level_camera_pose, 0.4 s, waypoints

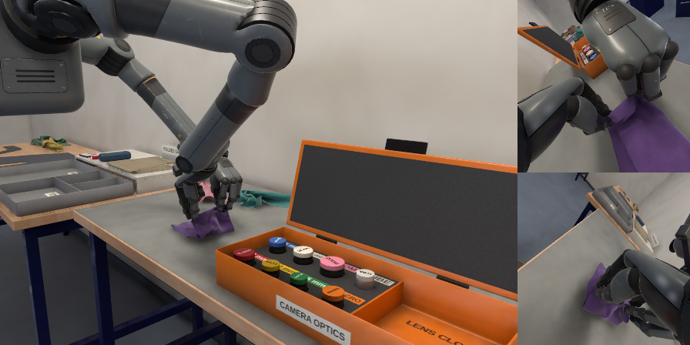R -172 325 1008, 8 99 9, -63 -1 78, 0, tips 16 37 124, 24 51 125, 6 51 125, -14 43 56. L -100 327 1067, -5 100 -7, -62 3 79, 0, tips 16 -34 124, 24 -49 124, 6 -47 124, -14 -43 56. Camera 397, 0 21 98, 100 0 0
R457581502508599509437499578000t500500500i500500500m500500500r500500500 L475582517495600493438503579000t500500500i500500500m500500500r500500500

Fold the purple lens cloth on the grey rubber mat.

R452585509508599509437498578000t503521492i499488495m500492496r500499501 L471585523495600493439503579000t502479492i499508497m500507496r500501500
